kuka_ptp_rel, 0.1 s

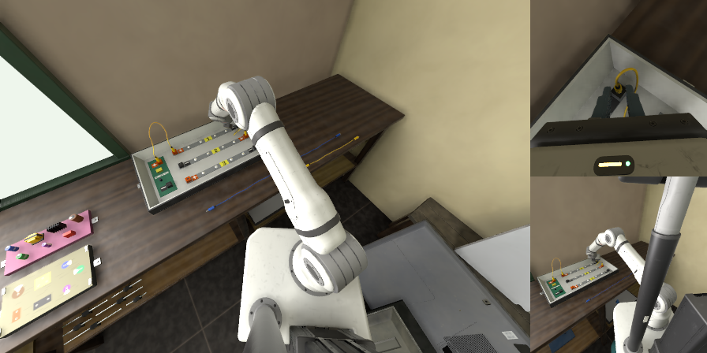R joints -35 56 75 -57 34 93, 734 343 38, 61 -15 -78, -23 -97 0, 23. Torso joints 474. Camera -7 153 686, 53 2 -85, 4 -100 0

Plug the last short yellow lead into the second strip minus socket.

PTP_REL {A1 0.33, A2 -2.16, A3 1.82, A4 2.06, A5 -1.03, A6 -1.32}
